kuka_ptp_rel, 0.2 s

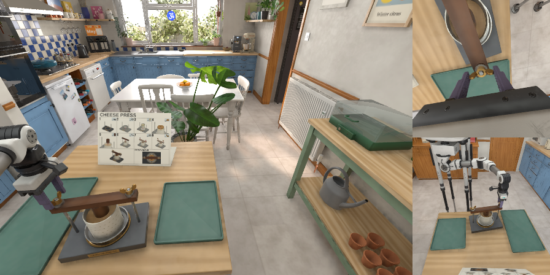R joints -91 99 90 67 81 94 103, 578 537 223, 0 0 -100, -98 -20 0, 52. Torso joints 679. Base. Camera 259 12 692, 84 11 -53, 13 -99 0

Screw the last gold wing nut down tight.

PTP_REL {A1 -0.17, A2 -0.03, A3 -0.08, A4 0.29, A5 -0.03, A6 -0.17, A7 -0.09}
GRIP(66.4)
